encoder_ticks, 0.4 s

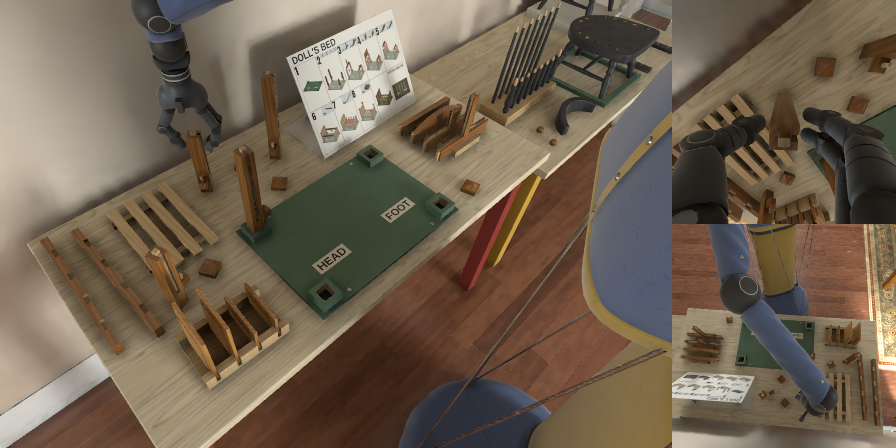R joints 84 8 -125 42 -60 21 -79, 1003 -150 926, -1 0 -100, -86 -51 1, 47, tips 0 -36 176, 15 34 178, -15 34 178. Torso joints 943. Base. Camera 317 528 1694, 26 -59 -77, -91 -42 2
3003,2139,630,2524,1360,2285,1147,47,0,-36,176,15,34,178,-15,34,178,943,0,0,2048

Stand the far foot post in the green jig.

3004,2140,630,2525,1361,2284,1147,37,0,-31,176,15,29,178,-15,29,178,943,0,0,2048
